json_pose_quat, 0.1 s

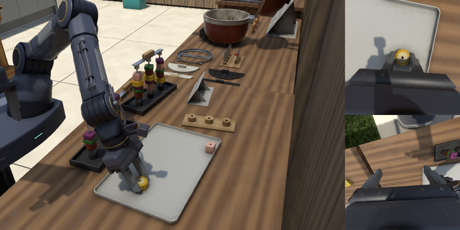R 422 -201 252, 0 0 -100, 0 100 0, 110. L 632 9 22, 41 6 -91, 14 -99 0, 38. Base. Camera 1011 -494 627, -41 74 -54, 88 48 0
{"right": {"position": [0.422, -0.201, 0.252], "rotation": [0.001, 0.000, -1.000, 0.000], "gripper": 0.110}, "left": {"position": [0.632, 0.009, 0.022], "rotation": [0.017, -0.974, -0.070, -0.214], "gripper": 0.038}, "base": [0.000, 0.000, 0.000]}

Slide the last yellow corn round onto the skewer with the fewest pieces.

{"right": {"rotation": [0.000, 0.000, -1.000, 0.000]}, "left": {"position": [0.626, 0.010, 0.044], "gripper": 0.036}}
